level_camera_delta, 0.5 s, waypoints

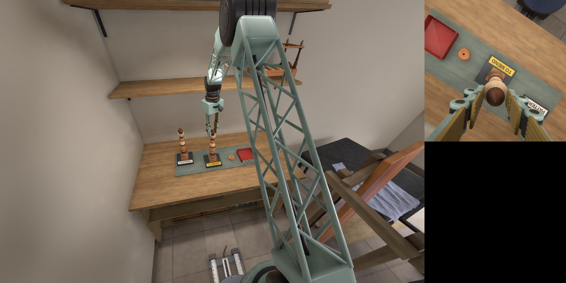R 2 606 868, 0 100 0, -80 0 -60, 44. Base. Camera 934, 0 63 78, 100 0 0

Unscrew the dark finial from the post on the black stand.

R500501500500490500485
